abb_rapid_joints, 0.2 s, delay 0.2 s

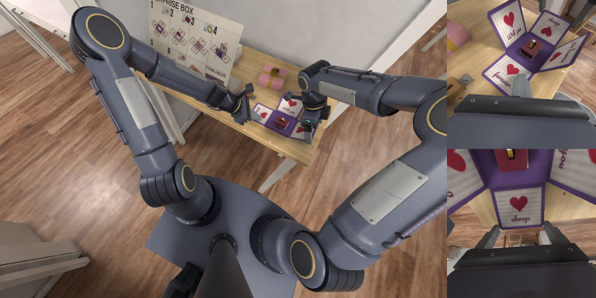R joints -19 42 7 91 -44 80 145, 467 -142 50, -6 -44 -90, 99 -14 0, 96. L joints 32 36 36 122 43 11 67, 458 71 17, 35 -68 -64, -89 -46 0, 0. Torso joints 401. Base. Camera 27 26 592, 38 18 -91, 42 -91 0
T_ROB_R: MoveAbsJ [-19.0,42.2,6.6,90.7,-44.3,79.5,144.9], vmax, fine, tool0;
T_ROB_R: g_MoveTo 96.2;
T_ROB_L: MoveAbsJ [32.2,35.8,35.5,121.6,42.7,10.8,66.8], vmax, fine, tool0;
T_ROB_L: g_MoveTo 0.0;
Set_torso [400.8];
Set_base [0.0,0.0,0.0];

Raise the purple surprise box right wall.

T_ROB_R: MoveAbsJ [-20.9,42.8,7.2,87.3,-43.0,83.2,144.2], vmax, fine, tool0;
T_ROB_R: g_MoveTo 93.8;
T_ROB_L: MoveAbsJ [31.9,35.9,35.1,121.5,42.5,10.8,67.0], vmax, fine, tool0;
T_ROB_L: g_MoveTo 0.3;
